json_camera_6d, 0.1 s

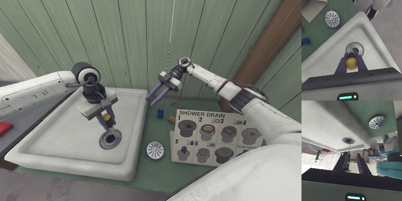R -2 4 525, -69 72 2, 58 57 -59, 40. L -192 115 473, 0 74 67, -59 54 -60, 29. Base. Head -25 42. Camera 625, 0 -74 -67
{"right": {"position": [-0.002, 0.004, 0.525], "rotation": [0.433, 0.398, 0.809, 0.577, 0.567, -0.588], "gripper": 0.040}, "left": {"position": [-0.192, 0.115, 0.473], "rotation": [0.810, 0.393, -0.435, -0.586, 0.540, -0.604], "gripper": 0.029}, "base": [0.000, 0.000, 0.000], "head": [-0.429, 0.734]}

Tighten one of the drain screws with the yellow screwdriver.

{"right": {"position": [-0.002, 0.003, 0.526], "rotation": [0.433, 0.400, 0.808, 0.577, 0.566, -0.589], "gripper": 0.040}, "left": {"position": [-0.192, 0.119, 0.477], "rotation": [0.471, 0.591, -0.655, -0.882, 0.314, -0.351], "gripper": 0.000}, "base": [0.000, 0.000, -0.001], "head": [-0.426, 0.733]}
